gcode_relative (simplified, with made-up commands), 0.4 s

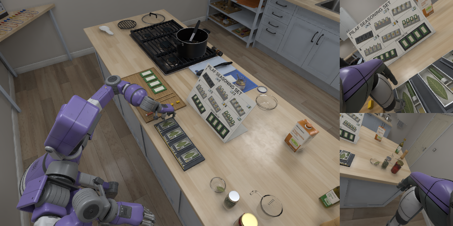R 414 -271 1170, 0 0 -100, 100 0 0, 96, tips 15 -12 123, 21 106 124, 4 106 125, -13 107 122. L 529 341 972, 8 5 -100, -86 -50 -9, 24, tips 15 -19 124, 15 -74 125, 6 -44 74, -10 -40 66. Base. Camera 539 -464 1953, 0 66 -75, 100 0 0

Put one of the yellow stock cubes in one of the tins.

T2 G91 G1 X-47.5 Y78.2 Z0.2 A-1.8 B3.3 C0.0 S20.1
T2 M100 (thumb) 0.1 -5.7 0.0
T2 M100 (index) 0.1 5.8 0.0
T2 M100 (ring) 0.0 0.2 1.1
